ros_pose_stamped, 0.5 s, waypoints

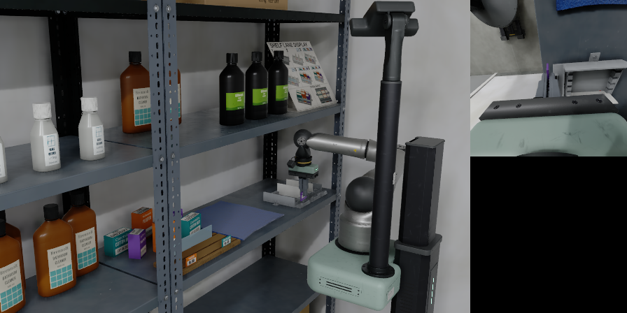R 418 -326 928, -1 -7 -100, 100 1 -1, 3. Base. Camera -512 1464 1554, 56 -79 -23, -82 -58 0
pose: {position: {x: 0.4179, y: -0.3261, z: 0.9275}, orientation: {x: 0.702, y: 0.711, z: -0.027, w: 0.021}}
gripper: {position: 0.0029}
base: {forward: 0.0000, left: 0.0000, turn_left: 0.000}

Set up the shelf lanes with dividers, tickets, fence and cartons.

pose: {position: {x: 0.4303, y: -0.4974, z: 0.9229}, orientation: {x: 0.702, y: 0.710, z: -0.035, w: 0.034}}
gripper: {position: 0.0001}
